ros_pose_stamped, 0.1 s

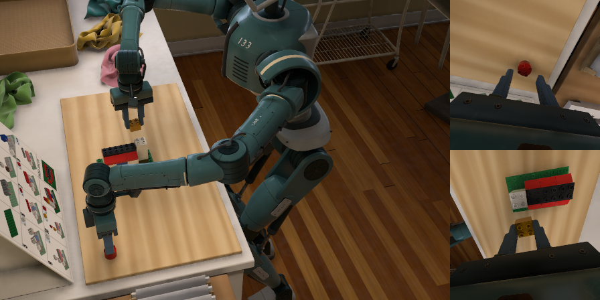R 437 34 933, 0 -2 -100, 99 14 0, 31. L 567 404 867, 0 1 -100, -4 100 1, 47. Base. Camera 584 1429 2035, -22 -72 -66, -96 27 3
right_pose: {position: {x: 0.4367, y: 0.0341, z: 0.9330}, orientation: {x: 0.654, y: 0.756, z: -0.006, w: 0.005}}
right_gripper: {position: 0.0305}
left_pose: {position: {x: 0.5675, y: 0.4040, z: 0.8675}, orientation: {x: 0.021, y: -1.000, z: -0.006, w: 0.002}}
left_gripper: {position: 0.0465}
base: {forward: 0.0000, left: 0.0000, turn_left: 0.000}

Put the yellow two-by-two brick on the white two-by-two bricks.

right_pose: {position: {x: 0.4284, y: 0.0712, z: 0.9340}, orientation: {x: 0.680, y: 0.733, z: -0.006, w: 0.004}}
right_gripper: {position: 0.0175}
left_pose: {position: {x: 0.5675, y: 0.4038, z: 0.8675}, orientation: {x: 0.021, y: -1.000, z: -0.006, w: 0.002}}
